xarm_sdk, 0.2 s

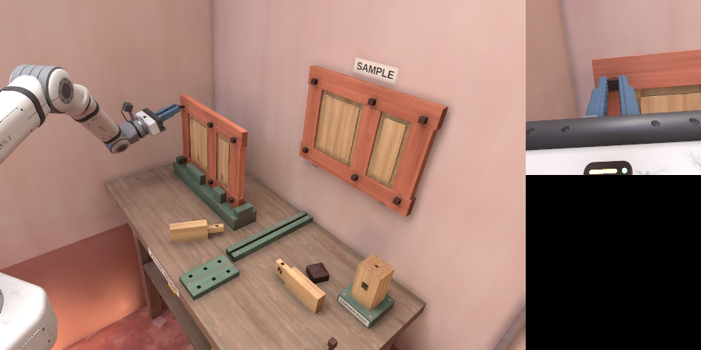R 881 77 1070, 81 -51 29, -53 -85 -1, 13. Base. Camera -95 -546 1503, 82 24 -52, 31 -95 5
arm.set_servo_cartesian([881.1, 77.4, 1070.1, -1.8, -73.2, 149.6])
arm.set_gripper_position(101)
base.move(0.0, 0.0, 0.0)

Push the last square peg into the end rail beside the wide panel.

arm.set_servo_cartesian([885.3, 73.9, 1069.7, -1.7, -73.3, 149.5])
arm.set_gripper_position(0)
